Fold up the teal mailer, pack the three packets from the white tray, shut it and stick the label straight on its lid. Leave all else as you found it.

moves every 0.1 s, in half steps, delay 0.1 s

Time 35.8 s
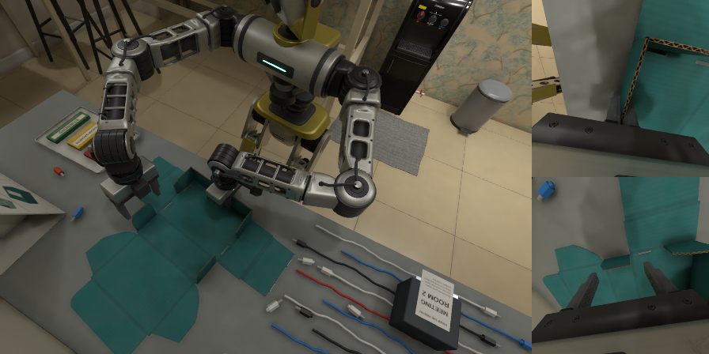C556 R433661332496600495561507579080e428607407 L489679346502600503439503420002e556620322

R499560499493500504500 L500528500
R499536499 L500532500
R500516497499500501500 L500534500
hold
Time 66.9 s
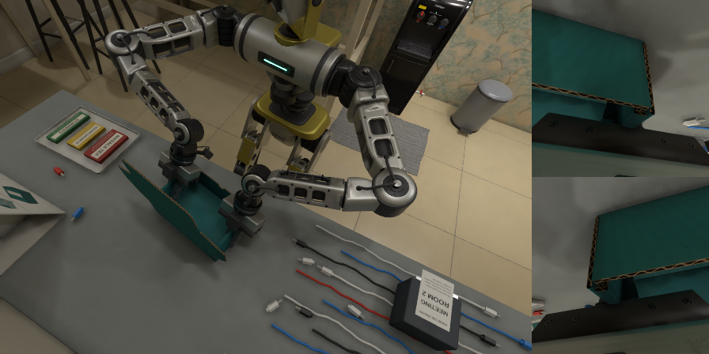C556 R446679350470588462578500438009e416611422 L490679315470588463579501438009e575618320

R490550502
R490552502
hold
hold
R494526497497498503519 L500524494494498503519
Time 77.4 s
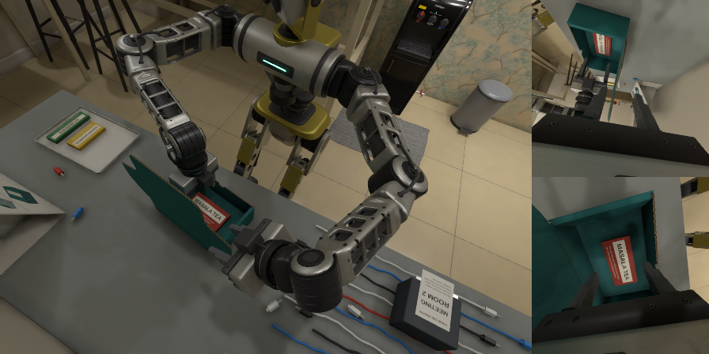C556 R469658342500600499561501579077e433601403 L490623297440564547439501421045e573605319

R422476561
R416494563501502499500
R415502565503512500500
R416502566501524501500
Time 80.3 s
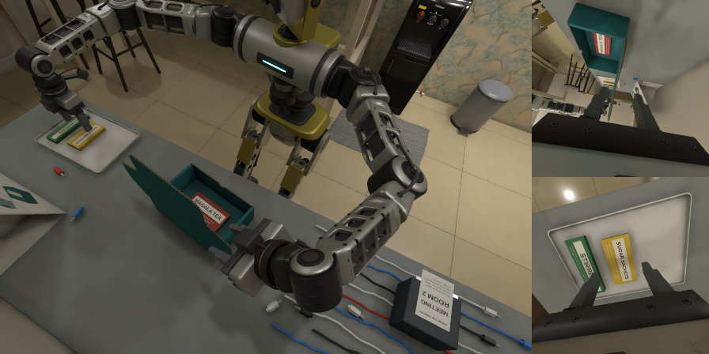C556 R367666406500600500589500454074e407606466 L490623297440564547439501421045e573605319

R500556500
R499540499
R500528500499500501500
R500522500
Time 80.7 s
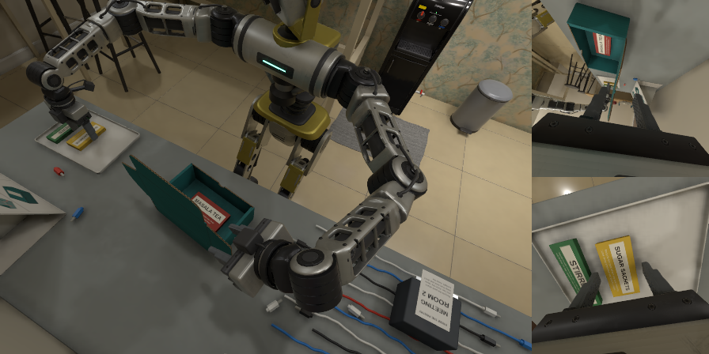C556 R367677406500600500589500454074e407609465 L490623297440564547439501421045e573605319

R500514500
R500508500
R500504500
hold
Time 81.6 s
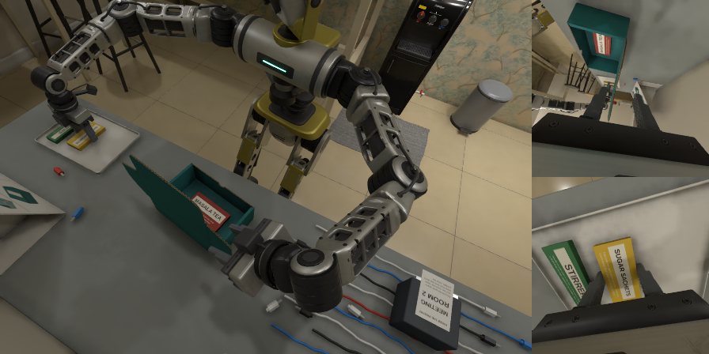C556 R367680406500600500589500454054e407610465 L490623297440564547439501421045e573605319

hold
R500500500500500500493
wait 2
R500484500
R506466497
R528442485500496500500
R556430474500490500500e502472510
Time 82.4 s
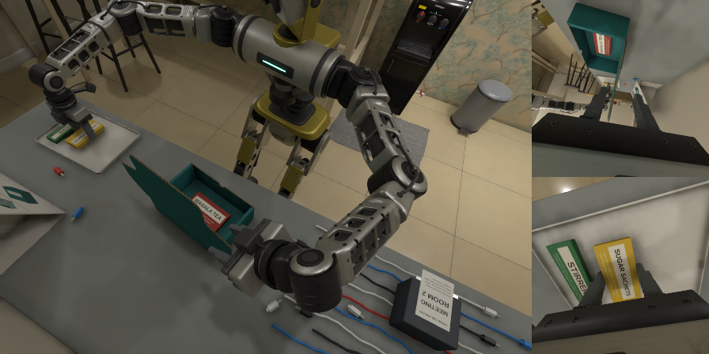C556 R368676406500600500589500454053e407609466 L490623297440564547439501421045e573605319

R577434464500474500500e500474503
R587448459501456499500e501480499
R594464455501446499500e500486486
R598474453501444499500e500488480
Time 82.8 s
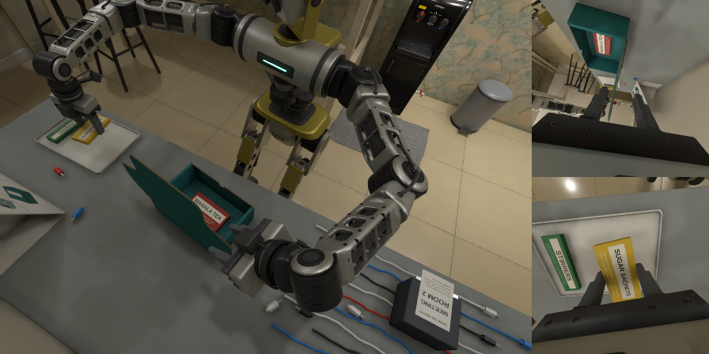C556 R383663399499600500596501471053e407604467 L490623297440564547439501421045e573605319

R598480453501446499500e500488472
R598482453501446499500
R600484452500444500500
R601484450499444499500
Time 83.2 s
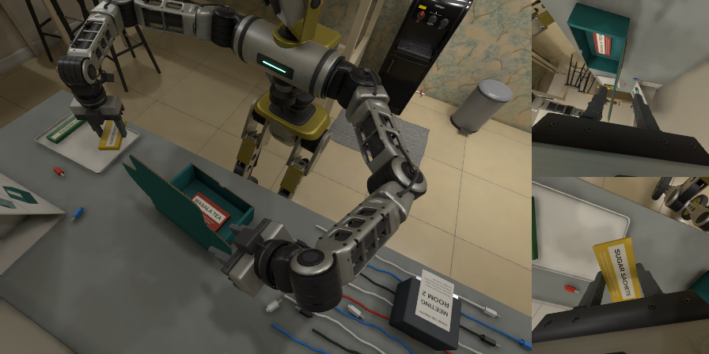C556 R401659390499600500600501506053e407601461 L490623297440564547439501421045e573606319

R598486448500446497500
R595490445501446499500
R591494441500446500500e514486422
R590498436499446499500e520486419
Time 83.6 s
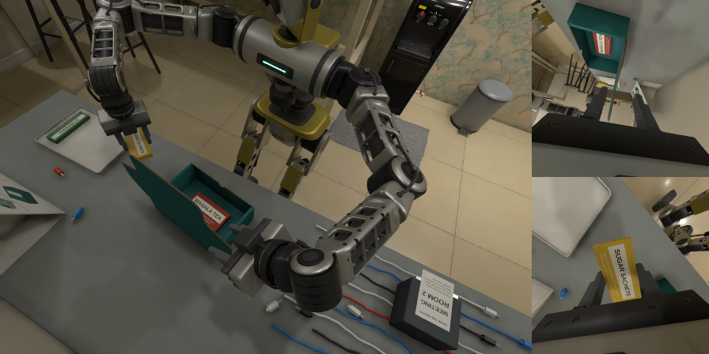C556 R425655378500600501586500551053e408600448 L490623297440564547439501421045e573606319

R588500432499452499500
R587502431500462500500
R585502429500478500500
R585504429
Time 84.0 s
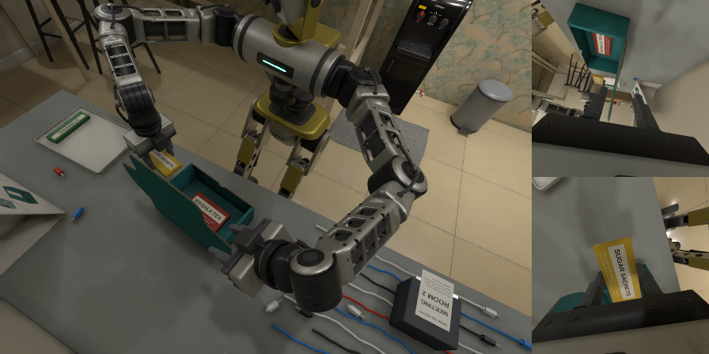C556 R443655364500600501563500577053e414598429 L490623297440564547439501421045e573605319

R585504429e555498417
R585504429e561496423
R580502435e565498427
R568502444
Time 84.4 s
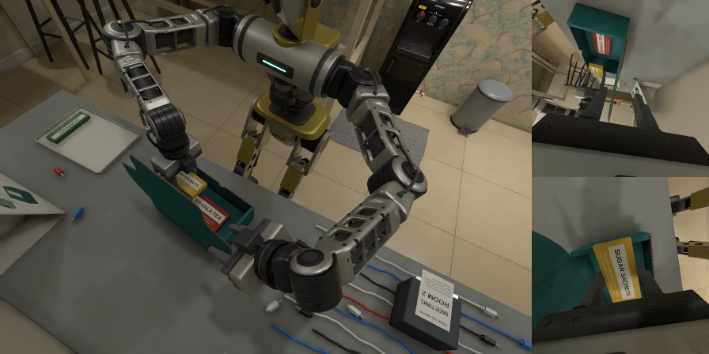C556 R462656348500600501561499579053e426598410 L490623297440564547439501421045e573605319

R546502461
R525502480
R510500493
hold
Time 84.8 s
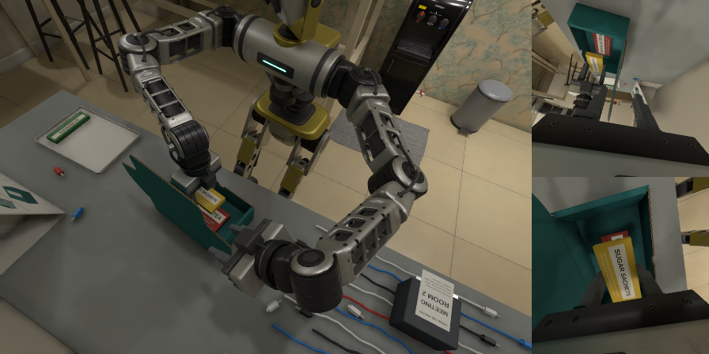C556 R473657339500600501561500579053e435599401 L490623297440564547439501421045e573605319

hold
hold
R497532497
R494564497
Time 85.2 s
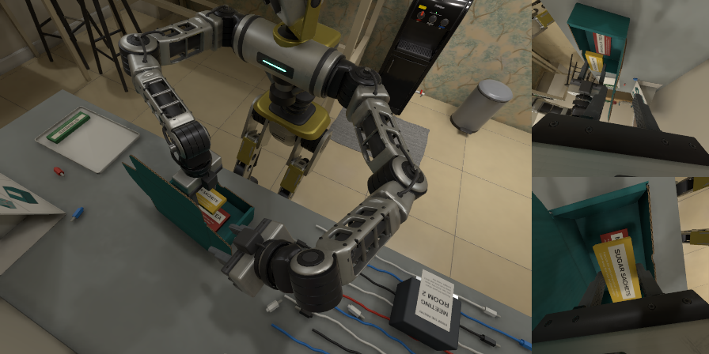C556 R473657339500600500561500579053e436599401 L490623297440564547439501421045e573605319

R496578499
R499572499497500500500e501532496
R503554500
R501534501
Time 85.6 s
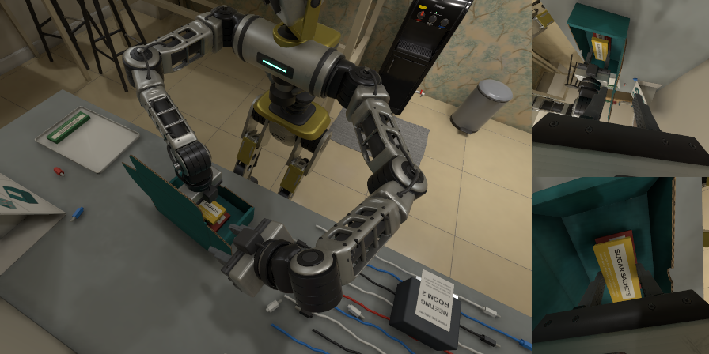C556 R472673339500600500561500579053e436607400 L490623297440564547439501421045e573605319

R500518500
R497510500500500500514
R500506500
hold
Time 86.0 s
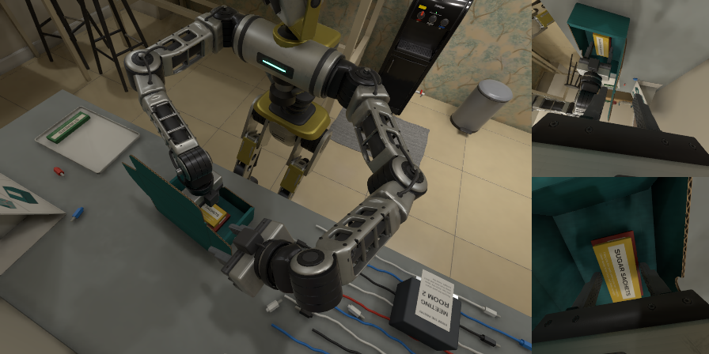C556 R472676339500600499561500579067e436609400 L490623297440564547439501421045e573606319

hold
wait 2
R497454503
R493410507
R480394517e478442523
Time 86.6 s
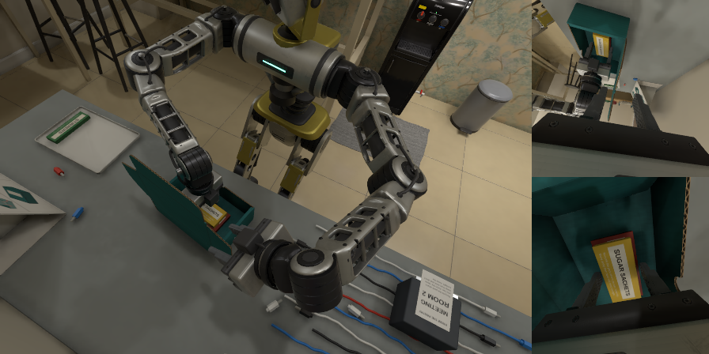C556 R472673339500600500561500579067e435608400 L490623297440564547439501421045e573606319

R467408532e471446530
R444438546
R425470560
R413490566
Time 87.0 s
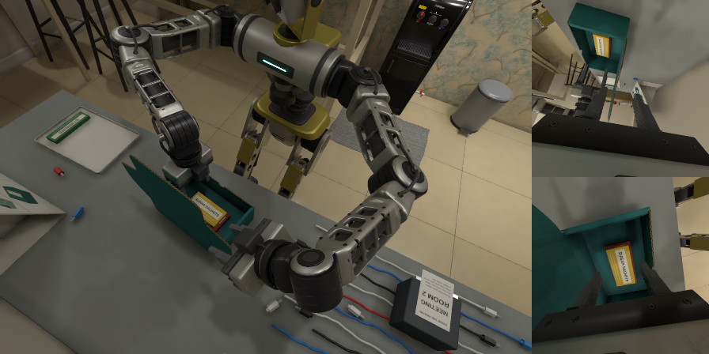C556 R465654345500600499561501579067e428597408 L490623297440564547439501421045e573605319

R412498568501500501490e445496580
R413504566501506501500
R413502566501514499500
R413502566501526499500
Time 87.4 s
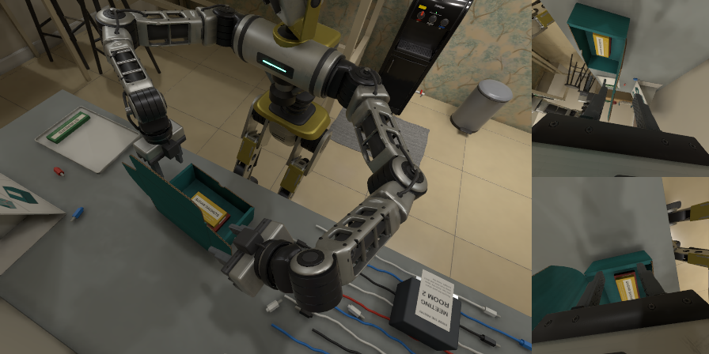C556 R447653360500600499562501578057e416597425 L490623297440564547439501421045e573606319

R412504565501534501500
R409506562501538501500e478502577
R407506558500540500500
R406504554500540500500
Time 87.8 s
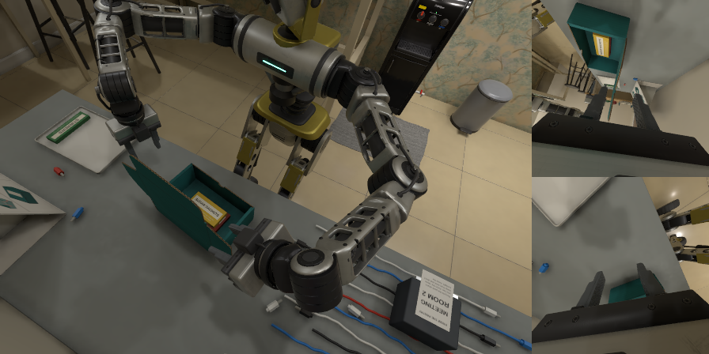C556 R428654374500600500578500562057e409599444 L490623297440564547439501421045e573605319

R403506551503540500500
R402508550501540501500
R402508550500540500500
R403508551500540500500e501502545
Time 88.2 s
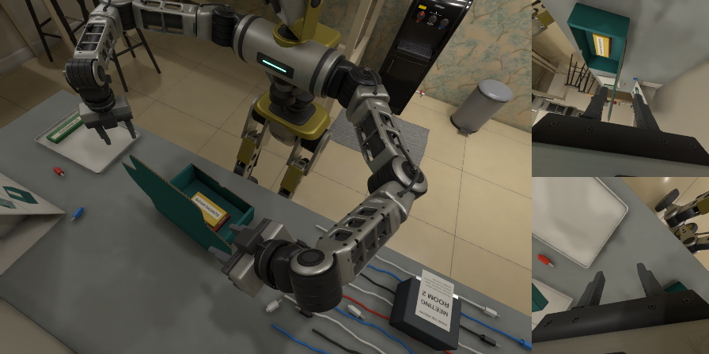C556 R410655384500600500592500540057e407601457 L490623297440564547439501421045e573605319

R403508551500540500500
R402506550501540501500
R403508551501540501500
R403508551501540501500
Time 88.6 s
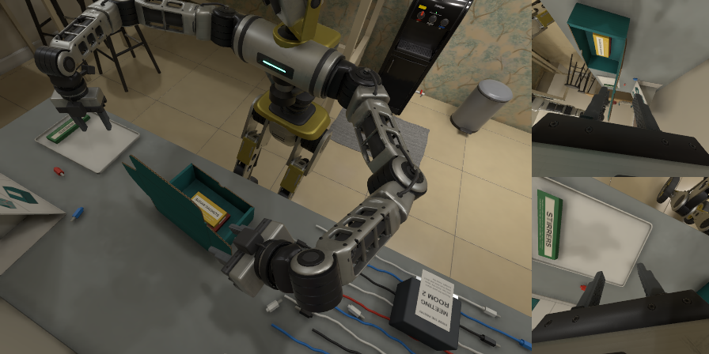C556 R386657396500600500600500507057e407602465 L490623297440564547439501421045e573606319

R402508550499540501500
R403508548499538501500e500496494
R406510548501538501500e500500483
R419522541501536501500e498508473
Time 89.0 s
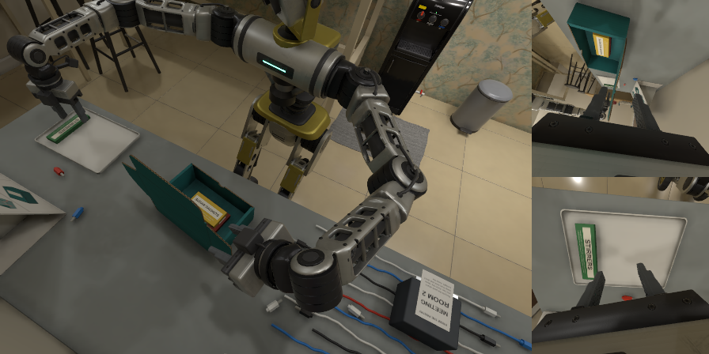C556 R368659406500600500598500481057e407603466 L490623297440564547439501421045e573606319

R437536533501532501500
R459530519500522503500
R477518509499512501500
hold
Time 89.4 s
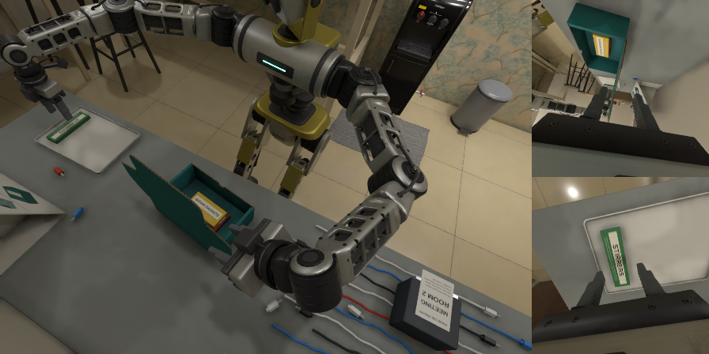C556 R351664415500600500590500456057e407606461 L490623297440564547439501421045e573605319

R497502500500502500500
R500500500
hold
R500504500
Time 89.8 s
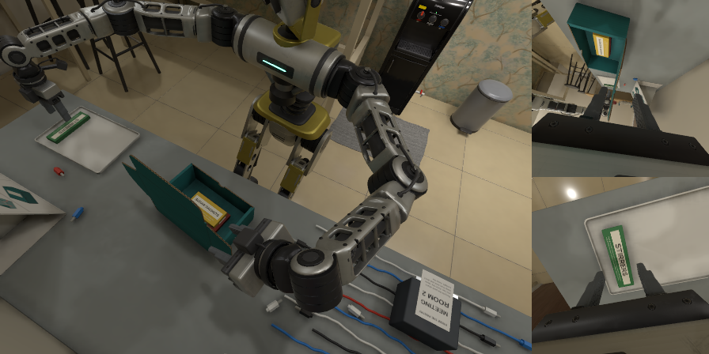C556 R350665415500600500589500454057e407606459 L490623297440564547439501421045e573605319

R501530501
R503556503501500501500
R500556503
R500540500500500500500
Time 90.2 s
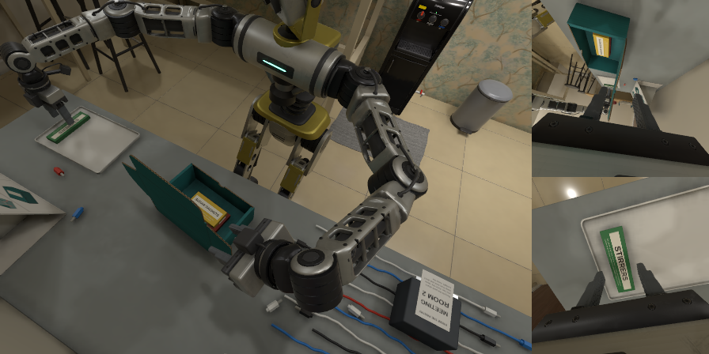C556 R350671415500600500589500454057e407609460 L490623297440564547439501421045e573605319

R501528499
R500522500
R500514500
R500510500
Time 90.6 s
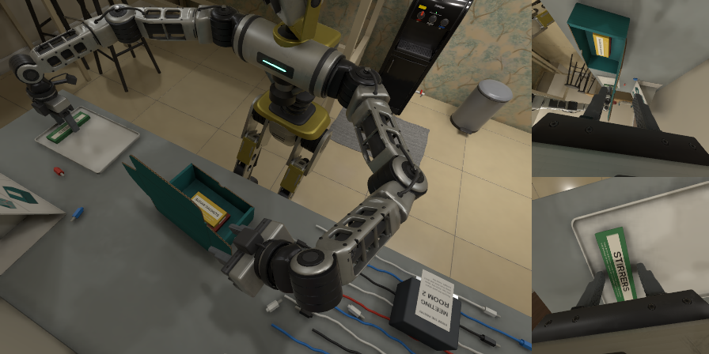C556 R350678415500600500589500454057e407612459 L490623297440564547439501421045e573605319

hold
hold
hold
R500500500500500500473
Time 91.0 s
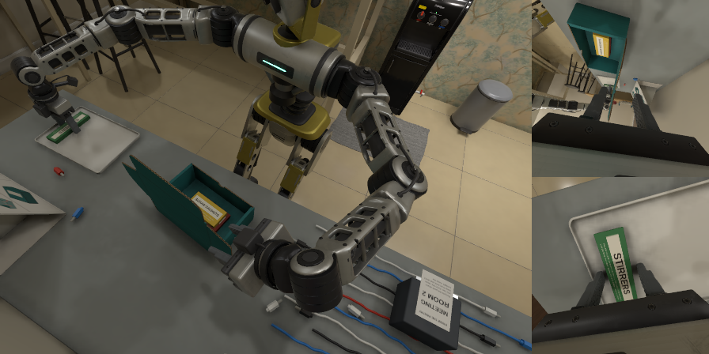C556 R350680415500600500589500454057e407612459 L490623297440564547439501421045e573605319

hold
hold
hold
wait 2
R500484500
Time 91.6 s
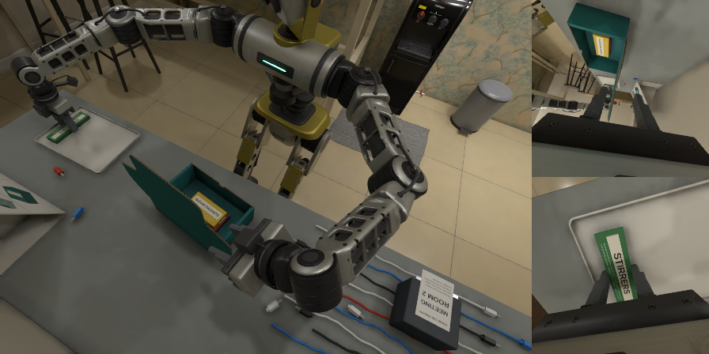C556 R350680415500600500589500454038e407612459 L490623297440564547439501421045e573605319

R506466497
R531446485
R558436472500498500500e501466537 Le501500501
R577440464500482500500e502470535
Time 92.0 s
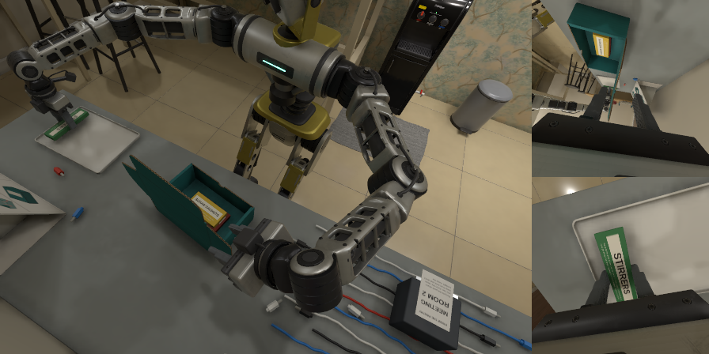C556 R351675415500600500589501454038e407609461 L490623297440564547439501421045e573605319

R586450461501464499500e503478525
R590464456501456499500e502486513
R594474455500454497500e502490507
R595482453500452497500e500494497
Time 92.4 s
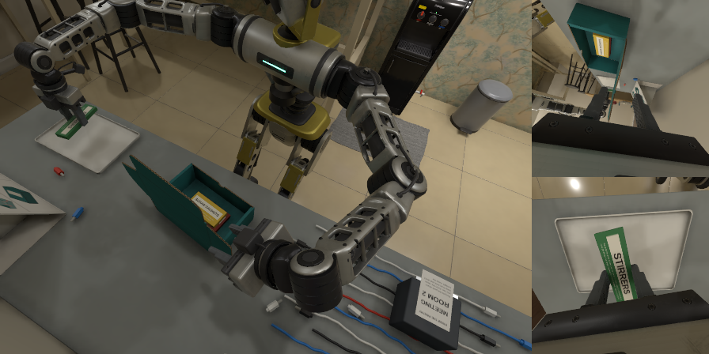C556 R370662405499600501596501474038e407604467 L490623297440564547439501421045e573606319

R595486453500452497500e500490489
R597488452500452497500
R597488452500454500500
R595488453500454500500
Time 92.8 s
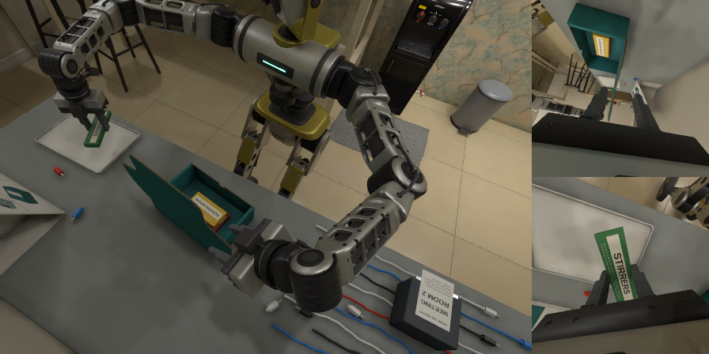C556 R391659395500600500600500508038e407602466 L490623297440564547439501421045e573606319

R595488453500454497500
R595488453500454497500
R595488451500454500500e503486445
R594490449500454500500e506486439
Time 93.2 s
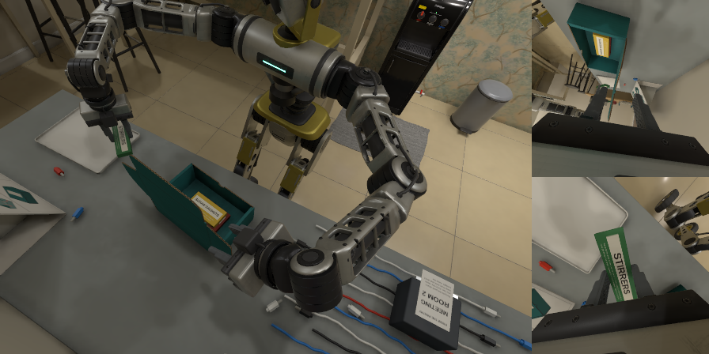C556 R411656385500600500591500542038e407601457 L490623297440564547439501421045e573606319

R591492446499454499500e512488428
R588498441499454499500e516494423
R585500435500456500500e521494418
R584502434500472500500e528496413
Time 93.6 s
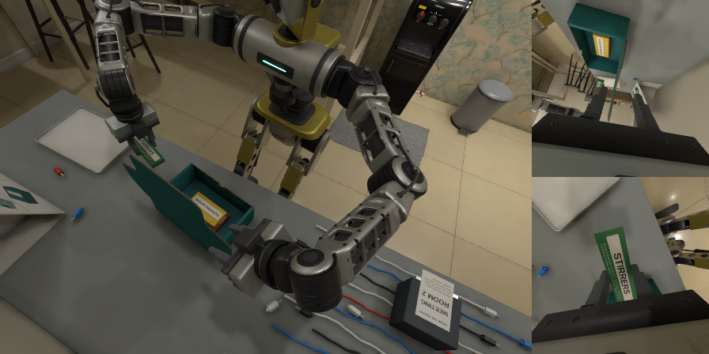C556 R429655375500600500574500567038e409599442 L490623297440564547439501421045e573606319

R582502432499488499500e534496416
R582502432499496499500
R582504429
R582504429
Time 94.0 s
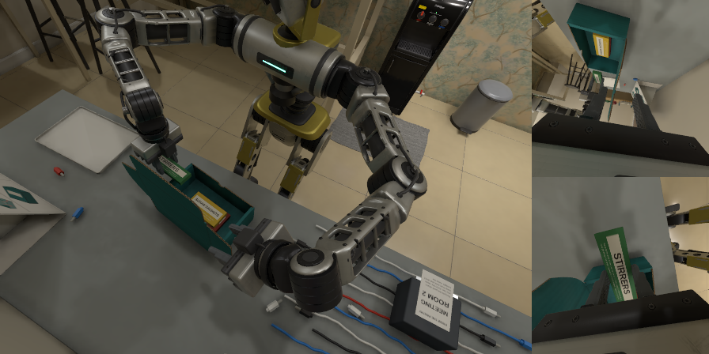C556 R449655359500600500561500579038e417598423 L490623297440564547439501421045e573606319

R581504434
R574502438e563500430
R566502447e559496443
R545502463
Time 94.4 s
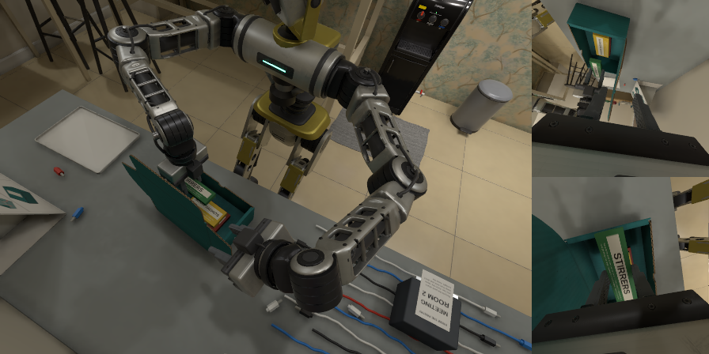C556 R464656346500600501561499579038e429599406 L490623297440564547439501421045e573606319

R525500480
R508500491
R503500497
hold
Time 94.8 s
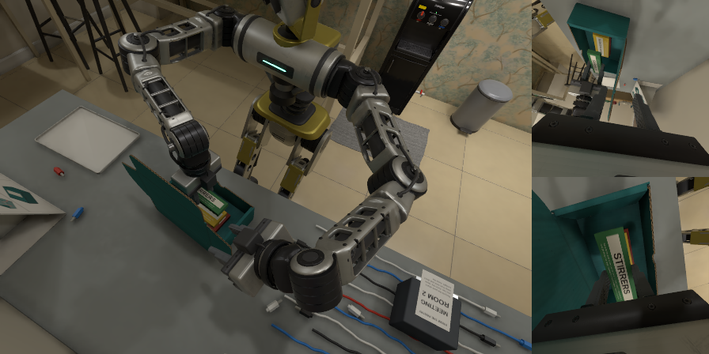C556 R472656339500600500561500579038e436599401 L490623297440564547439501421045e573606319

hold
R499526501
R497552500
R499564499
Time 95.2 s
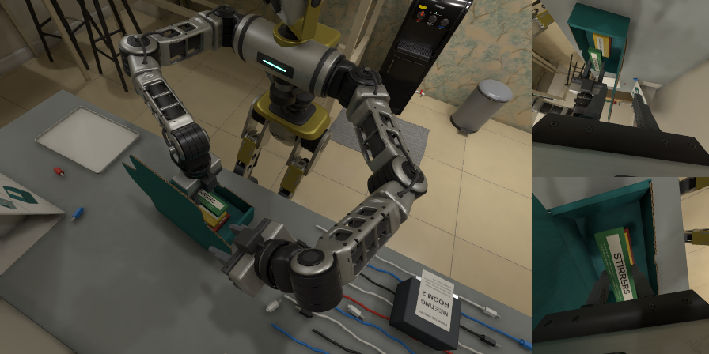C556 R472660339500600500561500579038e435600401 L490623297440564547439501421045e573606319

R500558500
R500546500
R500532500
R500518500
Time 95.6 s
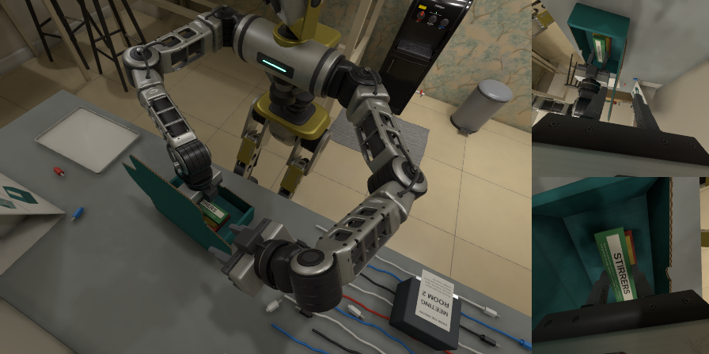C556 R472671339500600500561500579038e435607400 L490623297440564547439501421045e573606319

R500510500500500500514
hold
hold
hold
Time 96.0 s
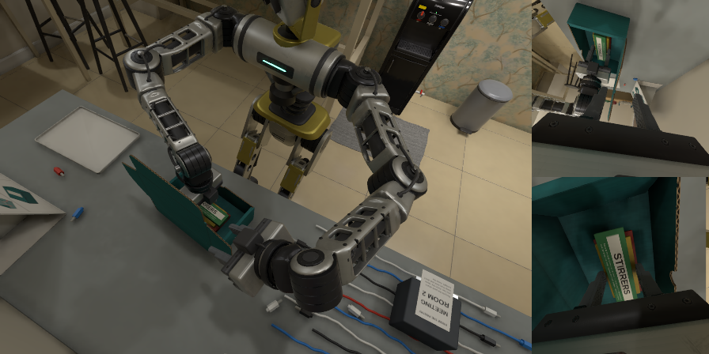C556 R472673339500600500561500579052e436608400 L490623297440564547439501421045e573606319

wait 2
R497456503e496472504 L534520502
R490416510e489448511 L567540506500500500460
R479404524 L584550506499500501460
R464418537499500499494 L569548503499500501466
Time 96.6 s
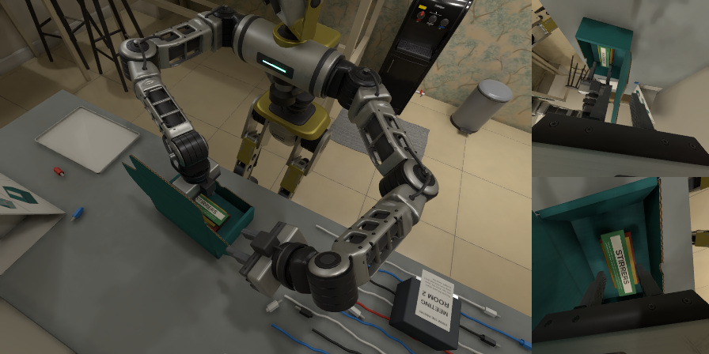C556 R471662340500600500561500579052e434603401 L499629297440564547439501421019e581608320

R447440549490500485500 L522540488
R437460556480500472500 L471526469e457498492
R432468559475500465500 L433512460
R433462555474500464500 L422500466497500500500
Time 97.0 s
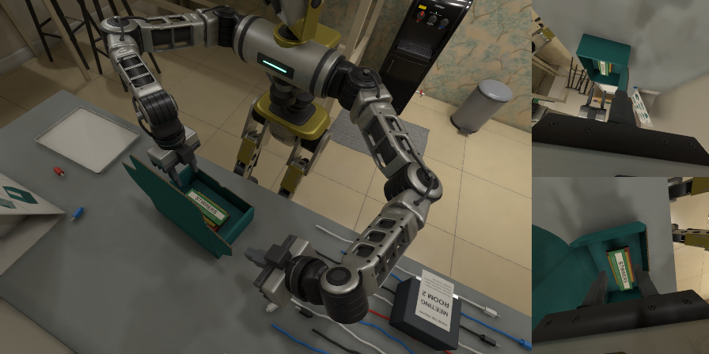C556 R461650349510599492561500579046e421599417 L503636295439564547439500421000e585611321

R434448536473500465500e451520614 L435498495
R434436517473500465500e469516592 L452498520
R435426501474500464500e483514564 L472500523
R435422490474500464500e491512541 L485502516
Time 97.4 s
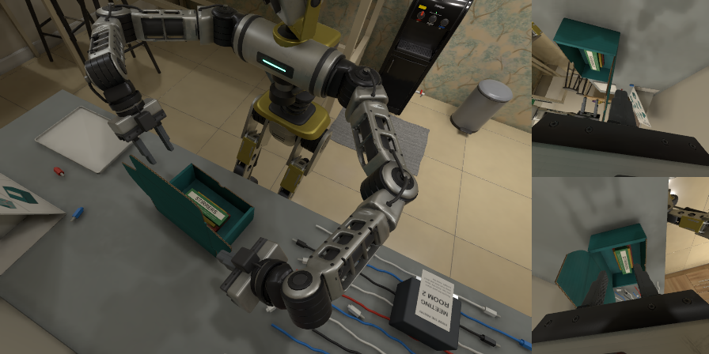C556 R445638358538587470561501579046e409603441 L488635294439565546439499421000e571610319

R435422481473500465500e495514526
R440430473474500466500e500512503 L499500501
R465474447481500476500e505516469
R496520424490500487500e512520439
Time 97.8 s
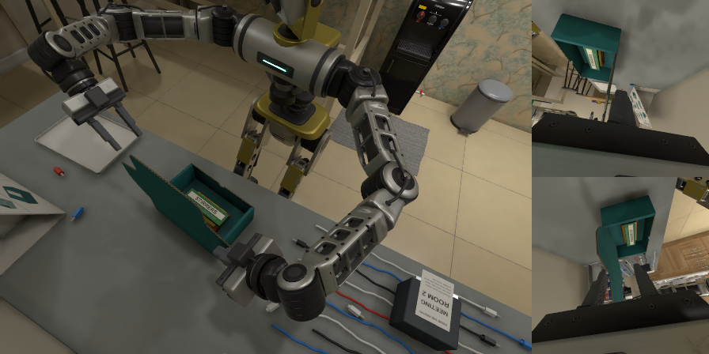C556 R432622353558568455561501579046e408606447 L487636295439565546439499421000e572610319

R527546429e513518446
R543556450
R545550463
R541544470
